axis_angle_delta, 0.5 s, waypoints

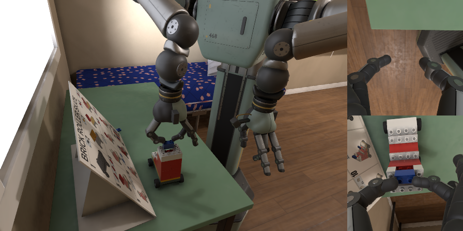R 540 55 153, -2 -2 -100, -83 56 1, 19, tips 0 -19 129, 23 78 145, 0 17 131, -23 78 145. L 379 252 131, -1 0 -100, -56 -83 0, 44, tips 0 32 145, 23 -103 129, 0 -30 147, -23 -103 129. Base. Camera 927 355 530, -70 -51 -50, -62 79 5

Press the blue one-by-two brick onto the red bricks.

right position: 0.0 0.0 -1.1; rotation: 0.50 -0.87 0.01 0.4; gripper: 0.4; thumb: 0.0 1.2 -0.7; index: 0.0 0.0 0.0; middle: 0.0 -1.8 -1.1; ring: 0.0 0.0 0.0
left rotation: 0.86 0.51 0.02 0.1; gripper: 4.4; thumb: 0.0 0.0 0.0; index: 0.0 0.0 0.0; middle: 0.0 -0.1 -0.1; ring: 0.0 0.1 0.1
base: 0.0 0.0 0.0
